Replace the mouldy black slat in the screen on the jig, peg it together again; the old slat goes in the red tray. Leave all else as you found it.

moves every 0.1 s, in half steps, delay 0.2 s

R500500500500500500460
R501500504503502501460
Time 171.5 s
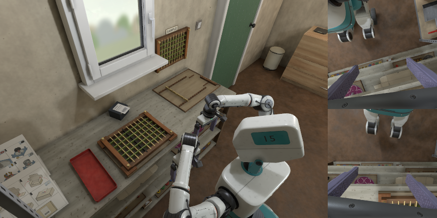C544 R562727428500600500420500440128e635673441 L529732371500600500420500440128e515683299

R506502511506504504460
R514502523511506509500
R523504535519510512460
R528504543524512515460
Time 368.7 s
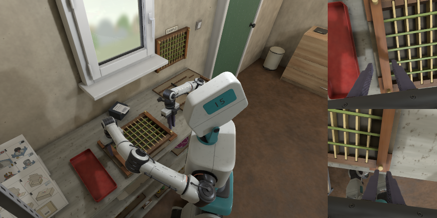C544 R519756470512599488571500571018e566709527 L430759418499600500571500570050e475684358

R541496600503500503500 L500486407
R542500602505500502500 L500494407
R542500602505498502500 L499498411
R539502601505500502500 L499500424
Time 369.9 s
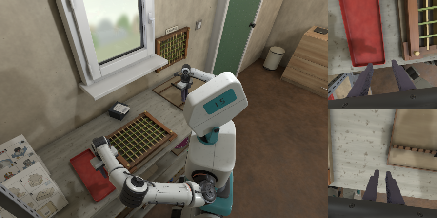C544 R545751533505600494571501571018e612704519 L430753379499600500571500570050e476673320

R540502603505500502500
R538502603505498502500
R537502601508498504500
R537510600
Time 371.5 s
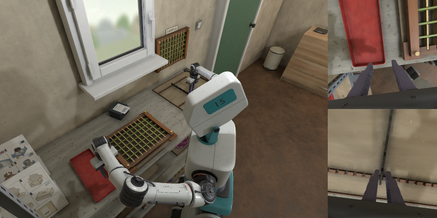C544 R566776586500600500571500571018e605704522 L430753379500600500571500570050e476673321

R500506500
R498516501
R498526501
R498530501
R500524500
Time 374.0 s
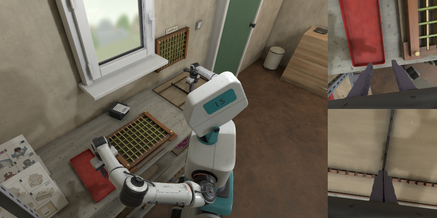C544 R565776585500600500571500571001e606704522 L430753379500600500571500570050e476673321

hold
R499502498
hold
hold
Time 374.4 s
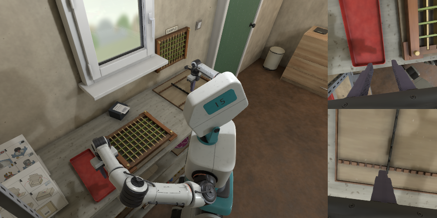C544 R566764578500600501571499571000e612701519 L430753379500600500571500570050e476673321

R495500510500500500518
R490502525
R481514543
R477526555
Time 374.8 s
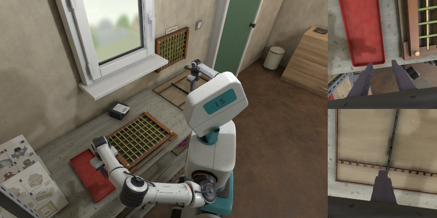C544 R565765579500600500571500571000e610702519 L430753379500600500571500570050e476673321

R482538546
R489544529
R494536515
R498524505
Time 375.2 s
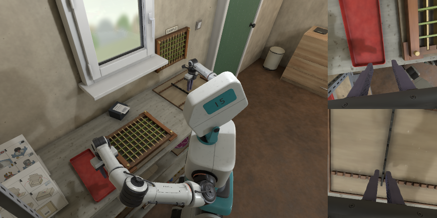C544 R561769588500600499571501571018e599705524 L430753379500600500571500570050e476673321

R501512502
hold
hold
hold
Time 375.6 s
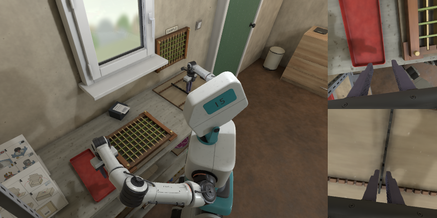C544 R560776591500600500571500571018e596706525 L430753379500600500571500570050e476673321

R500508500
R500516500
R498526501
R498530501
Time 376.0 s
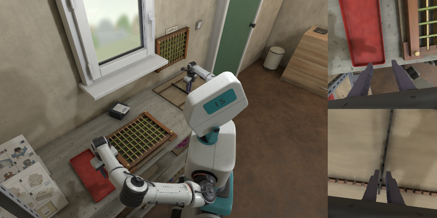C544 R560777591500600500571500571018e596706525 L430753379500600500571500570050e476673321

R500526500
R500516500
hold
R500502500
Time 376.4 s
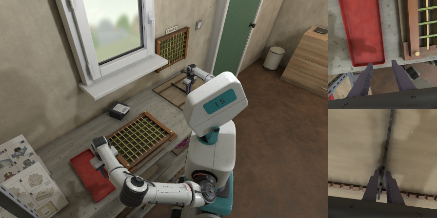C544 R560783591500600500571500571018e596706525 L430753379500600500571500570050e476673321

R500500500500500500482
hold
hold
hold
hold
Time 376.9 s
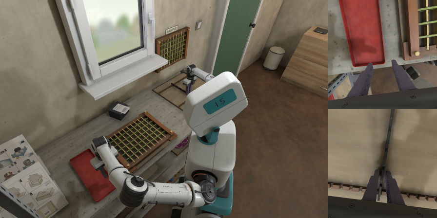C544 R560783591500600500571500571018e595707525 L430753379500600500571500570050e476673321

hold
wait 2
R500492500
R500484500
R500472500
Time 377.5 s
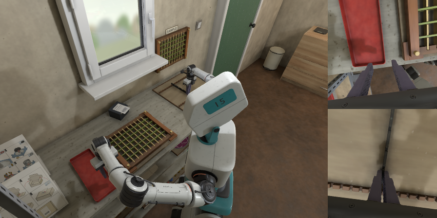C544 R560783591500600500571500571005e595707525 L430753379500600500571500570050e476673321

R500462500
R502450493
R503440484
R506436462
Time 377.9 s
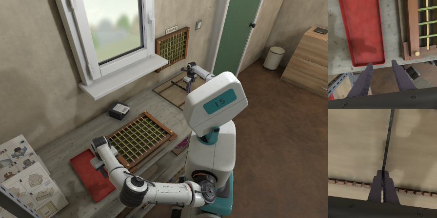C544 R560776591500600500571500571005e596706525 L430753379500600500571500570050e476673321

R508438438
R510452420e570488469
R510470408
R513486402
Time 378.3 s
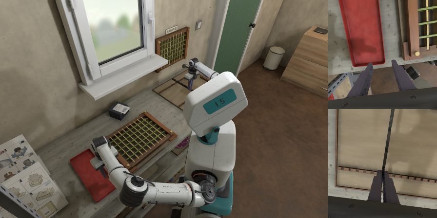C544 R561764583500600501571499571005e605702522 L430753379500600500571500570050e476673321

R512496401
R512500401
R512500405e549496460
R509502416e539500465
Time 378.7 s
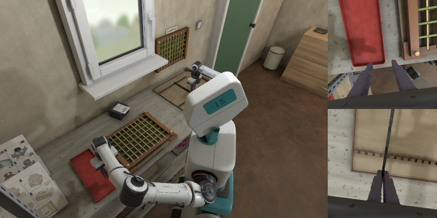C544 R564759562500600502571499571005e621699513 L430753379500600500571500570050e476673321

R507502434e529502473
R503502454e519498481
R503502473e507498491
R502500489
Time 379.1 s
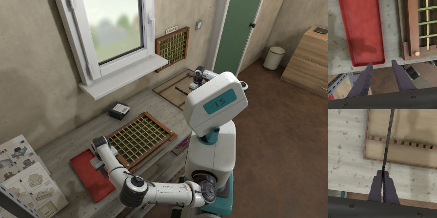C544 R566759544500600501571499571005e630699505 L430753379500600500571500570050e476673321

R501500496498500501500
hold
hold
B500500501
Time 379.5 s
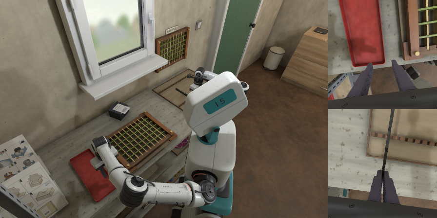C544 R567759541500600500571500571005e632699503 L430753379500600500571500570050e476673321

B502500509
B504500525
R496500501 B507500542
L499502496 B509501555
R497500499 B511501562
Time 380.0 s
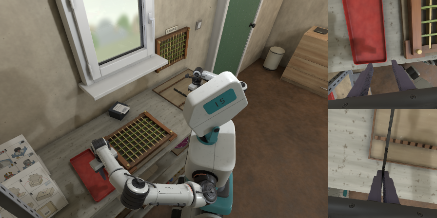C544 R561759541500600500568500573005e627699505 L430753375499600500569500573050e478673318

B511500564
B511500561
B509501553
R500498500 B507501540
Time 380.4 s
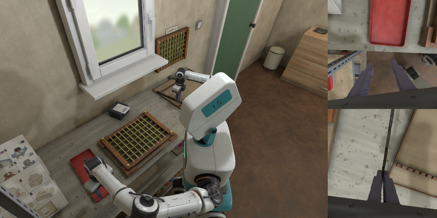C544 R528759537500600500554500584005e600699515 L430753349500600500554500584050e488673302

B504500523
R503500503 L501498502
L499498504
R503500501
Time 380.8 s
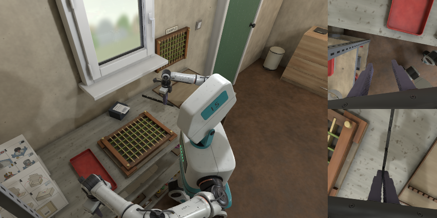C544 R507759531501600500543500590005e580699518 L433753332500600500544500590050e496673292

hold
hold
hold
R495500487
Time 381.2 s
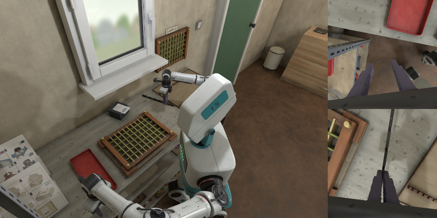C544 R507759531500600500543500590005e581699517 L433753332500600500543500590050e496673293

R491498467500502500500
R483496438498504501500
R474496414498506501500
R470498402498506501500e471506514
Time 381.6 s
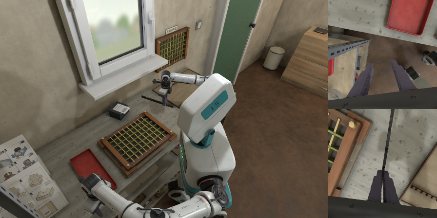C544 R506759526500600500544500590005e581698518 L433753332500600500543500590050e496673293

R467496397496506501500e458510519
R464496396496508501500e444506522
R464496396496508501500e434508523
R460496397496506501500e419512524
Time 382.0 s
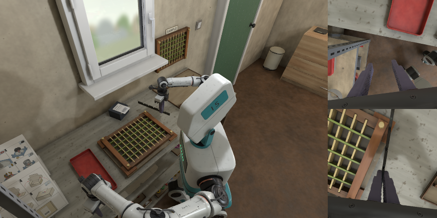C544 R499758504499600499548501588005e574699521 L433753332500600500543500590050e496673293

R457496401496506501500e402520521
R455498401496508501500
R453498402496508501500
R451498403496508501500
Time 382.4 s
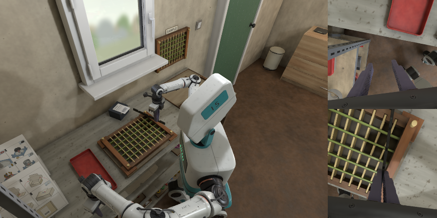C544 R490757481498600497552503585005e555702525 L433753332499600500543500590050e496673293

R448498404496508501500
R446498405498506501500
R444498405499506503500
R442498406497508503500
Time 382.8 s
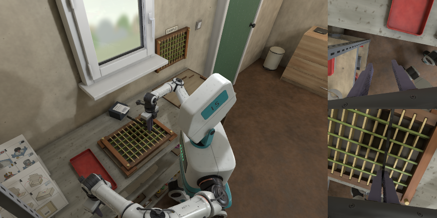C544 R479757460498600496557505582005e526708523 L433753332500600500543500590050e496673293

R439496409497508503500
R436498412497506503500
R434498413497506503500e420496428
R434498413497506503500e431478431
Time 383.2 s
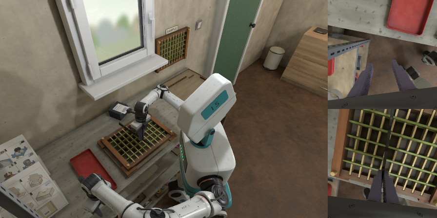C544 R466756439496600495562506578005e499713510 L433753332499600500543500590050e496673293

R430498414497506503500e439480428
R427498417497508503500e443484420
R426500420497508503500e450488418
R422498421498506505500e456492416
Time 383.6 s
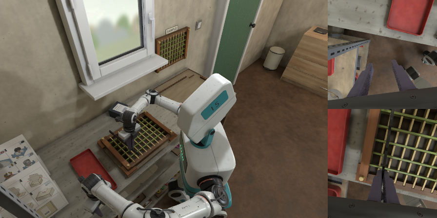C544 R451756420496600493565508575005e483710493 L433753332499600500543500590050e496673293

R423498423498506505500
R419500426498506505500
R418500427497506503500
R418510429497506503500
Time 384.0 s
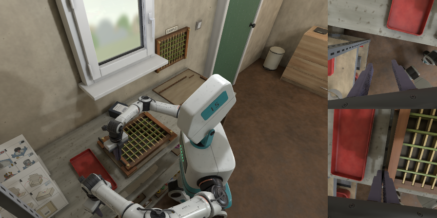C544 R435756402494600493569509571005e473708474 L433753332500600500543500590050e496674293

R423526436498506505500
R444546456498504505500
R467558478
R483548493499502503500
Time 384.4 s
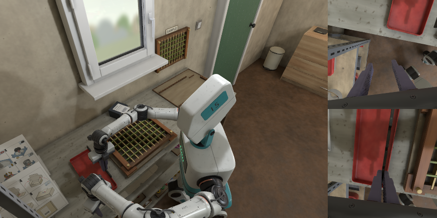C544 R418760387493599492573511568005e469706452 L433753332500600500543500590050e496674293

R493530498
R498514501
hold
R501502502
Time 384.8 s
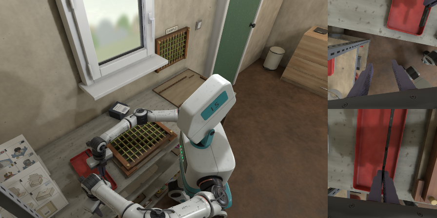C544 R416769385491599492573512567005e469711448 L433753332500600500543500590050e496674293

hold
R500500500
hold
R500502500
R496512499
R491526499
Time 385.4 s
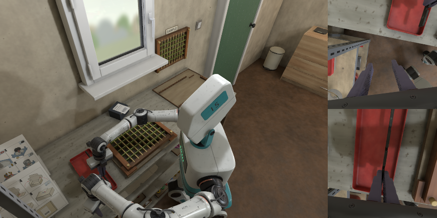C544 R416769385491599492573512567005e469711448 L433753332500600500543500590050e496674293

R493538498
R497542499
R500540500
R500536500
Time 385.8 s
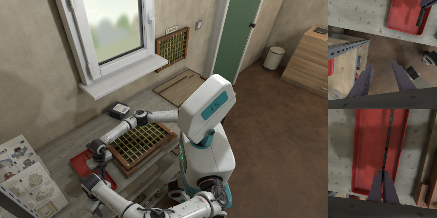C544 R414775385492599492573512567005e469714447 L433753332500600500543500590050e496674293

R500530500
R500524500
R500514500
hold
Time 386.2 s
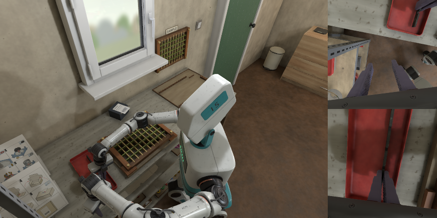C544 R414783385491599492573512567005e469718447 L433753332500600500543500590050e496674293

hold
hold
R500500500500500500521
hold
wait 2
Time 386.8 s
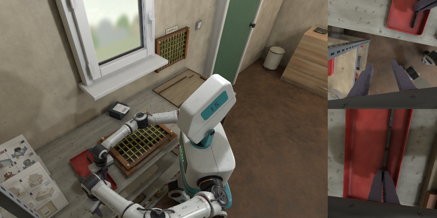C544 R414785385491599492573512567005e469718447 L433753332500600500543500590050e496674293

hold
hold
R500486500
R500464500
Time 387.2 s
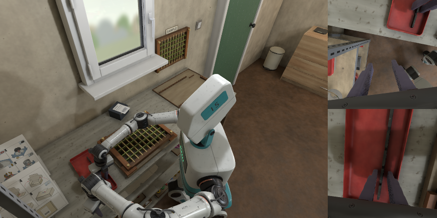C544 R414785385491599492573512567026e469718447 L433753332500600500543500590050e496674293

R500444500
R500430500
R503416501
R506408504503500497500
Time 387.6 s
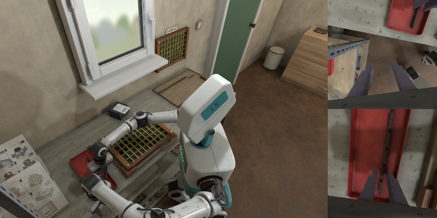C544 R414778385491599492573512567026e469715447 L433753332500600500543500590050e496674293

R513414512506500494500
R524430521509500490500
R526454525511500488500
R519480519507500491500
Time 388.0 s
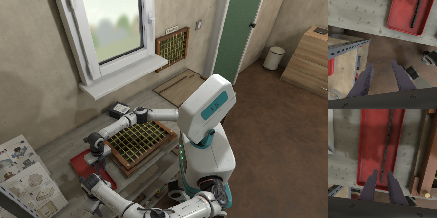C544 R416758386493600494573509567026e469705446 L433753332500600500543500590050e496674293

R512496511504500494500
R505500507503500497500
hold
hold
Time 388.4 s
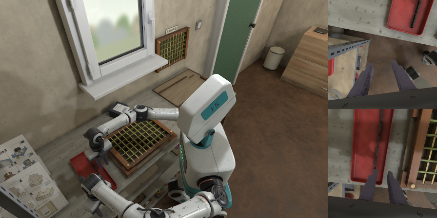C544 R420752390499600499574501568026e469701446 L433753332500600500543500590050e496674293

hold
hold
hold
hold
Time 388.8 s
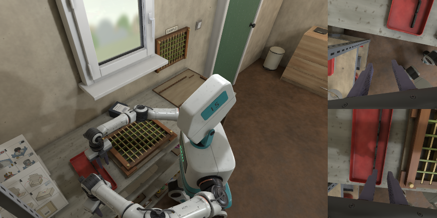C544 R420752391500600500574500568026e469701445 L433753332500600500543500590050e496674293

hold
hold
hold
hold
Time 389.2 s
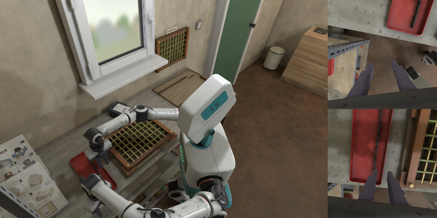C544 R420752391500600500574500568026e469701445 L433753332500600500543500590050e496674293

done
